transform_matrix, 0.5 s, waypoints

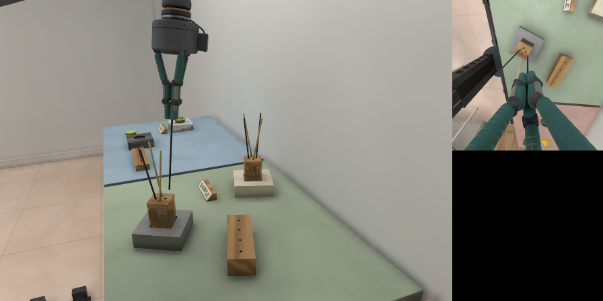R 530 380 312, -14 -9 -99, 74 65 -17, 3. Camera 418 -362 505, 29 89 -36, 95 -32 -3
matrix: -0.657 0.740 -0.141 0.530 0.753 0.651 -0.093 0.380 0.023 -0.167 -0.986 0.312; gripper: 0.003

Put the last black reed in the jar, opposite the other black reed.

matrix: -0.657 0.738 -0.154 0.524 0.754 0.650 -0.096 0.388 0.029 -0.179 -0.983 0.298; gripper: 0.000
